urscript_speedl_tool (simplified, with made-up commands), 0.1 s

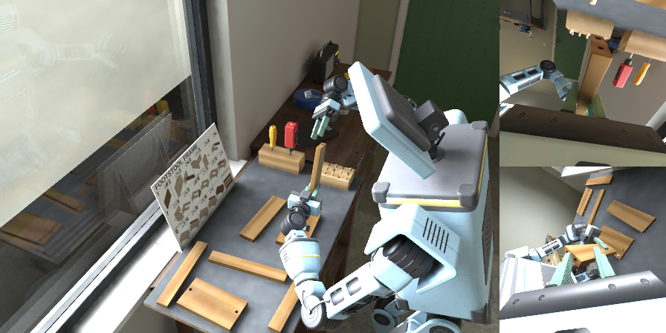R 212 914 1322, -38 50 -78, -35 70 62, 40. L 198 1080 1224, 45 0 90, -90 0 45, 18. Base. Camera 2078, -2 62 78, 100 4 0

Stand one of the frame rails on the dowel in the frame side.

right: speedl(in_tool([-0.001, -0.048, -0.001, -0.49, -0.49, -0.89]), a=5)
right: rq_move(162)
left: speedl(in_tool([0.000, 0.000, 0.000, 0.00, 0.00, 0.00]), a=5)
left: rq_move(255)
set_base([0.000, 0.000, 0.00])
